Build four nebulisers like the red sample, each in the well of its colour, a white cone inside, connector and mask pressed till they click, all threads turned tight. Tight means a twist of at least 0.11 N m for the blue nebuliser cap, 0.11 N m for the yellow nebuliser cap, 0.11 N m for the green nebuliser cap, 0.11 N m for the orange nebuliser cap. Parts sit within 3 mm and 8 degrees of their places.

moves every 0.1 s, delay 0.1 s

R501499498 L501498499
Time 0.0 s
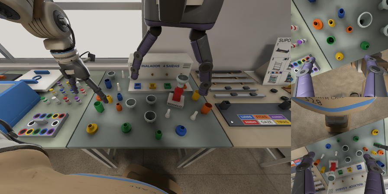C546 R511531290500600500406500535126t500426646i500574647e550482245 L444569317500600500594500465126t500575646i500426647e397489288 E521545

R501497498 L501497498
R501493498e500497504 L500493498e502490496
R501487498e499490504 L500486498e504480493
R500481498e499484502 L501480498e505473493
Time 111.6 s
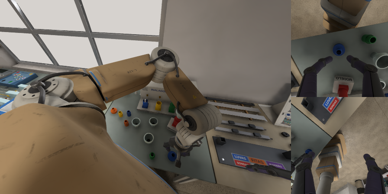C546 R592595246491600496546500411126t500426646i500574647e599493201 L536636284500600501405500532036t500527646i500474646e512542324 E548545

L499506500
hold
hold
hold
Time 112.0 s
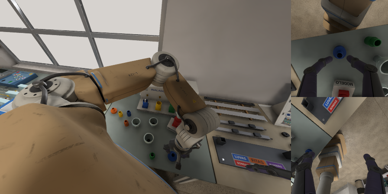C546 R592595246491600496546500411126t500426646i500574647e599493201 L536638284500600500405500532036t500527646i500474646e512544323 E548545

hold
hold
L497499501
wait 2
L499499500
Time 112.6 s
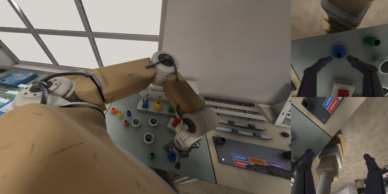C546 R592595246491600496546500411126t500426646i500574647e599493201 L536638284500600500405500532036t500527646i500474646e512544324 E548545

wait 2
L499502499500499500500
L499506499
L499509499
L499511499t500495500i500504501
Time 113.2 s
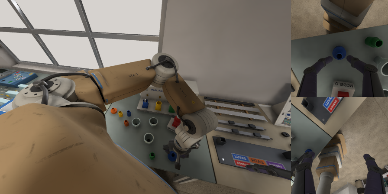C546 R592595246491600496546500411126t500426646i500574647e599493201 L536641284500600500405500531036t500527646i500474646e512546323 E548545

L499510500t500494498i500507498
L499508500t500496500i500503500
Lt500493498i500510497
Lt500501501i500499501
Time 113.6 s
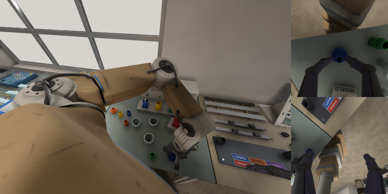C546 R592595246491600496546500411126t500426646i500574647e599493201 L536645284500600500405500531025t500521646i500479646e512549323 E548545

L499499500t500495498i500508498
Lt500488496i500516494
Lt500479492i500528487
Lt500479491i500529486
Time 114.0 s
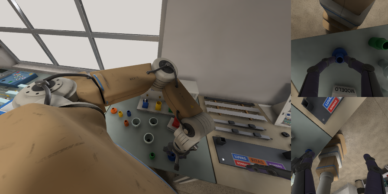C546 R592595246491600496546500411126t500426646i500574647e599493201 L536645284500600500405500531016t500517645i500484645e512549323 E548545

L499498499i500529485
L499493499t500480491
L499485500
L498472501
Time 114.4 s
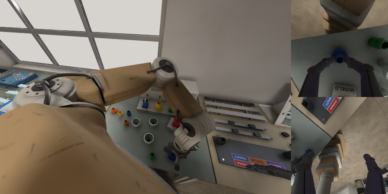C546 R592595246491600496546500411126t500426646i500574647e599493201 L536642284500600500405500531015t500516645i500484644e512547323 E548545

L497463503500499500500e497468506
L493464512500496500500e491463512
L488470523500494500500e482470520
L484480534499491501500e473481528
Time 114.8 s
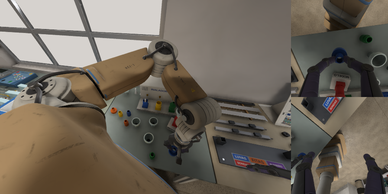C546 R592594246491600496546500411126t500426646i500574647e599492201 L533627289501600500404501527015t500516645i500484644e508533329 E548545

L481488543500489501500
L479493546500488500500
L478492547500487500500
L478492546500487500500
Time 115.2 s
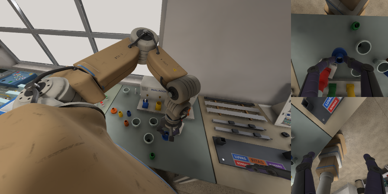C546 R592595246491600496546500411126t500426646i500574647e599493201 L525624308501600499400501509015t500516645i500484644e491530342 E548545

L479492545500488500500
L480492545501488501500e461493516
L480492546501488501500e463494512
L479492546500488500500e463496509
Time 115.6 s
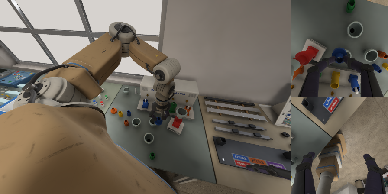C546 R592594246491600496546500411126t500426646i500574647e599493201 L516620329500600500401500490015t500516645i500484644e473527350 E548545

L480492545500488500500
L479492546501487500500
L480492545501487501500
L479492546501488501500
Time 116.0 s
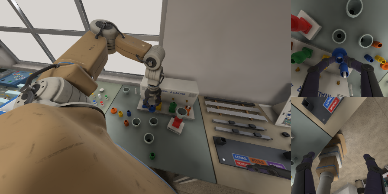C546 R592594246491600496546500411126t500426646i500574647e599492200 L507617349500600499404500471015t500516645i500484644e458527352 E548545

L481492544501488500500
L483495538501489500500
L486499529501492500500
L492504517501495501500
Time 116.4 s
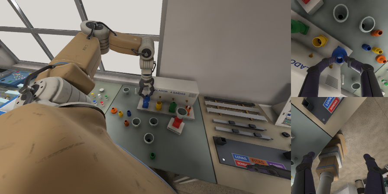C546 R592594246491600496546500411126t500426646i500574647e599492200 L500616366501600499410500457015t500516645i500484644e451528352 E548545

L497507507
L499507501
L500505498
L500501498501500499500e502499500
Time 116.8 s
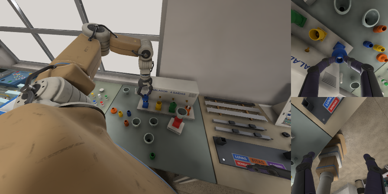C546 R592594246491600495546500411126t500426646i500574647e599493200 L499620368500600499411499455015t500516645i500484644e452529352 E548545

Le502498500
hold
hold
hold
hold
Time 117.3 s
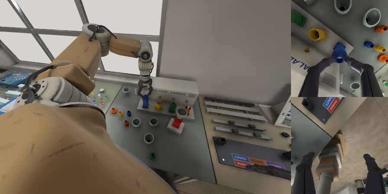C546 R592595246491600495546500411126t500426646i500574647e600493201 L499620368500600500411500455015t500516645i500484644e452530352 E548545

L500498497
L501498497
hold
L500498498
hold
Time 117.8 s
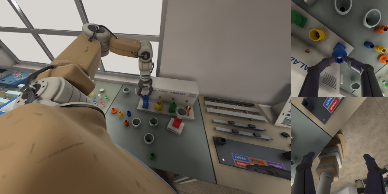C546 R592595246491600495546500411126t500426646i500574647e600493201 L499620368500600500411500455015t500516645i500484644e452530352 E548545

hold
L500504498
L500509499500500501500
L500509499
L500507499
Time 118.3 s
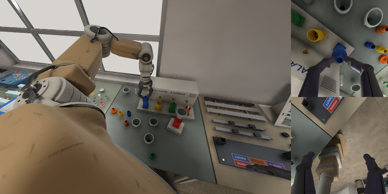C546 R592595246491600495546500411126t500426646i500574647e600493201 L499624368500600500411499455015t500516645i500484644e453531352 E548545

L499506499
L499506498
L500503498
hold
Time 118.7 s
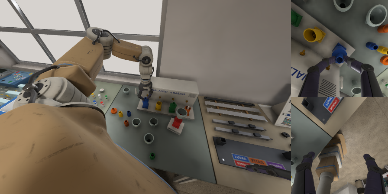C546 R592595246491600495546500411126t500426646i500574647e600493201 L499626368500600500411500455015t500516645i500484644e454533353 E548545

hold
hold
L499500498500508500500t500473485i500538477
L499501498500518500500t500471484i500540475
L500501498500532500500
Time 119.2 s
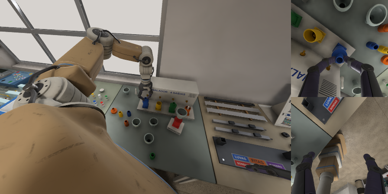C546 R592595246491600495546500411126t500426646i500574647e600493201 L499627368500600500407500462015t500516644i500484644e454533353 E548545

L500501498500545500500i500541474
L500501498500551500500
L499500499500552500500
L500500498500553500500
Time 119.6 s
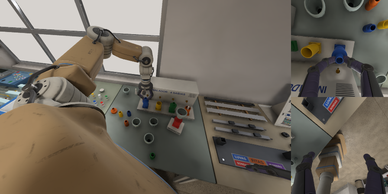C546 R593595246491600495546500411126t500426646i500574647e600493201 L499627368500600500404500526014t500516644i500485644e454531353 E548545

L500500498500553500500e503502500
L499500498500552500500
L499500498500553500500e503504500
L500500498500554500500
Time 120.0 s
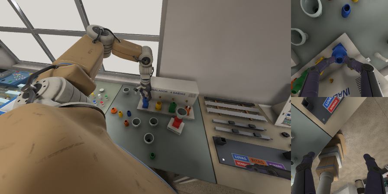C546 R592595246491600495546500411126t500426646i500574647e599493201 L499626368500600500450500587014t500516644i500485644e454531353 E548545

L500500498500553500500
L500500498500552500500e504501500
L500500498500553500500
L499500498500552500500e503502500
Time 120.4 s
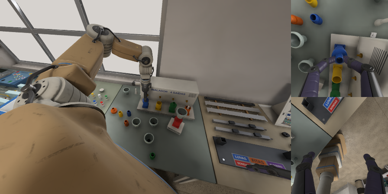C546 R592594246491600496546500411126t500426646i500574647e599493201 L499626368500600500526500597014t500516644i500485644e454530353 E548545

L499500498500553500500
L499500498500552500500
L500500498500553500500e504502500
L500499498500553500500
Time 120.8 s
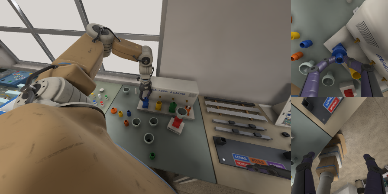C546 R592594246491600496546500411126t500426646i500574647e599493201 L499626368500600500586500550014t500516644i500485644e454530352 E548545

L499499498500552500500e503501500
L500500498500552500500e501504501
L500499498500552500500
L499499498500552500500
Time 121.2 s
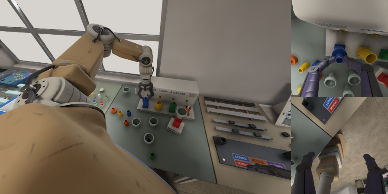C546 R592594246491600495546500411126t500426646i500574647e599493201 L499627368500600500597500475014t500516644i500485644e454531353 E548545

L500499498500552500500e503501500
L500499498500552500500
L499499498500548500500t500478489i500532483
L500499498500530500500t500492497i500512496
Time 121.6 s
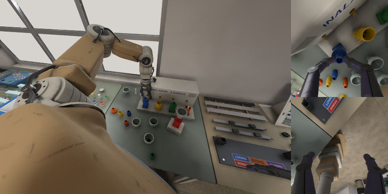C546 R592594246491600495546500411126t500426646i500574647e599493201 L499626368500600500552500414014t500516644i500485644e455530352 E548545

L500499498500511500500t500501500i500499500
Lt500503500i500497500
Lt500504500i500497500
hold
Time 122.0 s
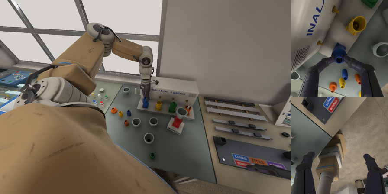C546 R592594246491600495546500411126t500426646i500574647e599493201 L499627368499600500535500406020t500518644i500481645e455530352 E548545

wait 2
Lt500501500i500498500
Lt500503501i500497501
Lt500503501i500496501
Lt500503501
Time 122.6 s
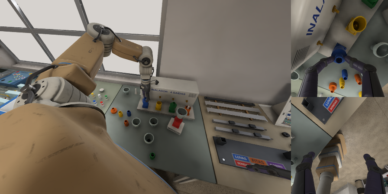C546 R592594246491600495546500411126t500426646i500574647e599493200 L499627368500600500536500407029t500523645i500477646e455530352 E548545

Li500498501
L500498499500498500500
L500497499500492500500
L500496498500483500500
L499497498500468500500
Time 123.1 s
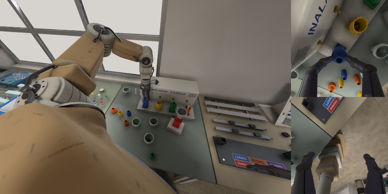C546 R592594246491600495546500411126t500426646i500574647e599493200 L499626368500600500543500410032t500524646i500476647e455530352 E548545

L499498498500454500500
L500498498501448500500
L500498499501447500500
L500499499500447500500
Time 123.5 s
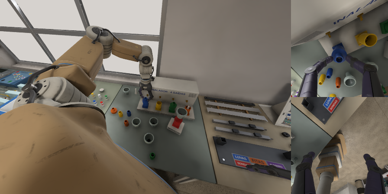C546 R592594246491600495546500411126t500426646i500574647e599493200 L499626368500600500590500457032t500524646i500476647e453533353 E548545

L499499498500446500500
L499498498500447500500e502502500
L500498498500447500500
L501498499500446500500
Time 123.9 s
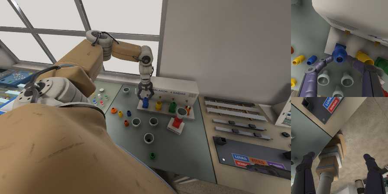C546 R592595246491600495546500411126t500426646i500574647e600493201 L499627368500600500594500534032t500524646i500476647e453535353 E548545

L500499499500446501500e505501500
L499498498500447501500
L499498498500446500500e501502500
L499498498501447500500e502497500
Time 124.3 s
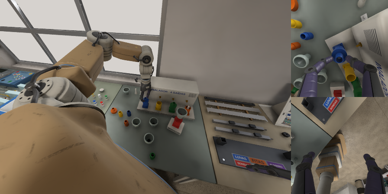C546 R592594246491600495546500411126t500426646i500574647e599492200 L499626368500600500539501592032t500524646i500476647e452535353 E548545

L500499498500447500500
L501498498500446500500
L500498499500447500500e503498500
L499498499500446500500
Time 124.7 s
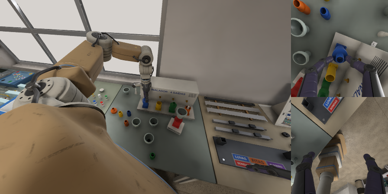C546 R592594246491600495546500411126t500426646i500574647e599493201 L499626368500600500462500592032t500524646i500476647e452535353 E548545

L499498498500446500500
L499499498500446500500e503500499
L500499499500451500500
L500498499500469500500
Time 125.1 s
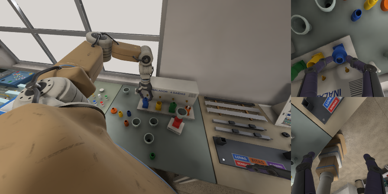C546 R592593246492600495546500411126t500426646i500574647e599492200 L499625368500600500407500537032t500524646i500476647e452534353 E548545

L500497499500488500500
L499498498
Lt500496500i500505500
hold
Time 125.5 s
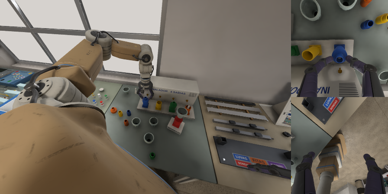C546 R592593246491600496546500411126t500426646i500574647e599492200 L499625368500600500402500519032t500524646i500476647e452534353 E548545

Lt500496500i500505500
Lt500496500i500505500
Lt500496500i500505500
Lt500496500i500505500
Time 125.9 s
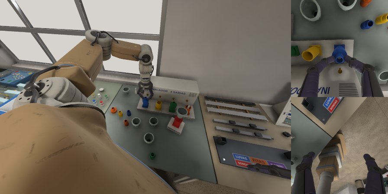C546 R592593246491600495546500411126t500426646i500574647e599492200 L499625368500600500402500519020t500519646i500482647e452534353 E548545

Lt500496498i500508497
Lt500483492i500526487
Lt500472485i500540474
Lt500469482i500543470
L500499498500501500500i500543471
